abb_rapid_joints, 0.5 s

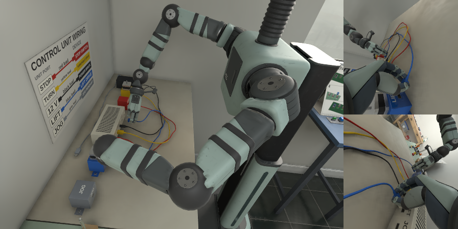R joints 106 16 16 93 -22 -14 -105, 485 -83 39, 20 7 -98, -10 99 5, 9, tips 13 29 104, 20 49 105, 5 52 106, -8 36 47. L joints 58 46 111 83 60 -12 -164, 491 164 35, 21 -7 -98, 16 99 -4, 9, tips 13 -28 104, 20 -49 105, 5 -52 105, -8 -37 46. Torso joints 777. Base. Camera 338 645 660, -3 -79 -61, -99 -5 11
T_ROB_R: MoveAbsJ [105.9,16.2,15.8,93.1,-22.5,-13.6,-105.2], vmax, fine, tool0;
T_ROB_R: g_MoveTo 8.9;
T_ROB_R: Set_thumb [12.9,28.8,104.3];
T_ROB_R: Set_index [20.2,49.0,104.8];
T_ROB_R: Set_middle [4.8,51.6,105.7];
T_ROB_R: Set_ring [-8.2,36.0,46.9];
T_ROB_L: MoveAbsJ [58.4,45.7,111.2,82.6,60.3,-12.1,-163.8], vmax, fine, tool0;
T_ROB_L: g_MoveTo 9.4;
T_ROB_L: Set_thumb [12.9,-28.5,104.1];
T_ROB_L: Set_index [20.2,-49.3,105.0];
T_ROB_L: Set_middle [4.9,-51.6,105.3];
T_ROB_L: Set_ring [-8.3,-36.6,46.4];
Set_torso [776.7];
Set_base [0.0,0.0,0.0];

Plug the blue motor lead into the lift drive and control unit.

T_ROB_R: MoveAbsJ [104.8,15.7,15.8,90.3,-22.8,-15.3,-105.4], vmax, fine, tool0;
T_ROB_R: g_MoveTo 0.0;
T_ROB_R: Set_thumb [13.7,42.8,99.3];
T_ROB_R: Set_index [19.2,43.6,102.8];
T_ROB_R: Set_middle [4.5,43.4,102.4];
T_ROB_R: Set_ring [-8.2,36.0,46.8];
T_ROB_L: MoveAbsJ [58.7,45.4,111.0,81.9,60.2,-12.2,-164.1], vmax, fine, tool0;
T_ROB_L: g_MoveTo 0.0;
T_ROB_L: Set_thumb [13.9,-40.0,100.6];
T_ROB_L: Set_index [19.1,-43.6,103.1];
T_ROB_L: Set_middle [4.6,-45.6,102.9];
T_ROB_L: Set_ring [-8.3,-36.6,46.3];
Set_base [0.1,0.0,0.0];
